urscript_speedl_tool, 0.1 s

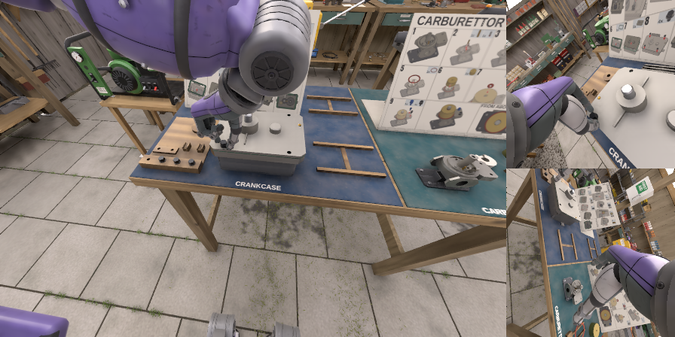R 413 110 109, 36 91 23, -54 0 84, 96, tips 15 -12 123, 21 106 124, 4 106 125, -13 107 122. L -65 247 279, -4 100 3, 85 5 -53, 9, tips 15 -30 124, 15 -64 126, 6 -43 74, -10 -40 66. Base. Camera 352, 0 77 63, 100 0 0

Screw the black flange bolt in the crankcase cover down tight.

speedl(in_tool([0.000, 0.000, 0.000, 0.00, 0.00, 0.00]), a=5) # right
rq_move(0) # right
set_thumb([0.000, 0.000, 0.000]) # right
set_index([0.000, 0.000, 0.000]) # right
set_middle([0.000, 0.000, 0.000]) # right
set_ring([0.000, 0.000, 0.000]) # right
speedl(in_tool([0.000, 0.000, 0.000, 0.00, 0.00, 0.00]), a=5) # left
rq_move(232) # left
set_thumb([0.000, 0.000, 0.000]) # left
set_index([0.000, 0.000, 0.000]) # left
set_middle([0.000, 0.000, 0.000]) # left
set_ring([0.000, 0.000, 0.000]) # left
set_base([0.000, 0.000, 0.00])
